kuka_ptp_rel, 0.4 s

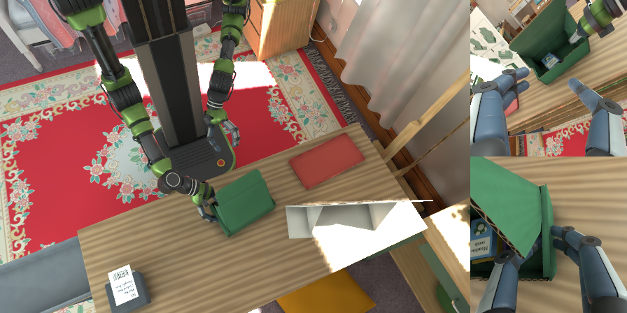R joints -6 8 64 69 -53 37, 619 -58 911, 67 22 -71, 17 -98 -14, 5, tips 0 -11 145, 12 10 146, -12 12 146. L joints -32 -30 120 12 -48 61, 417 67 1041, 88 0 -47, -30 -77 -57, 59, tips 0 39 145, 12 -37 147, -12 -38 147. Torso joints 815. Base. Camera 961 -149 2198, -38 18 -91, 40 92 1

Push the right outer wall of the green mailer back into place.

R: PTP_REL {A1 0.86, A2 -7.29, A3 8.30, A4 -0.52, A5 2.62, A6 2.34}
R: GRIP(0.0)
L: PTP_REL {A1 0.04, A2 0.04, A3 -0.03, A4 0.04, A5 -0.03, A6 -0.05}
L: GRIP(59.7)
